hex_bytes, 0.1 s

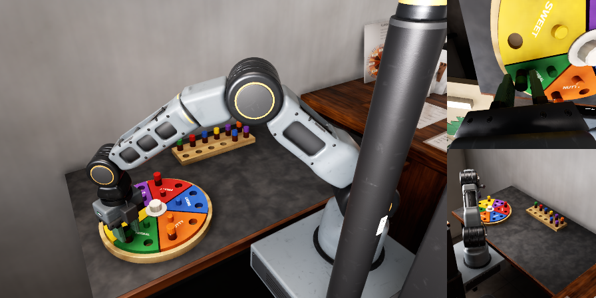R -251 558 542, 0 100 0, 64 0 77, 29. Base. Camera 621, -2 53 85, 100 3 0

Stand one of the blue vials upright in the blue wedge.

80282C77D800800800AFC800800800
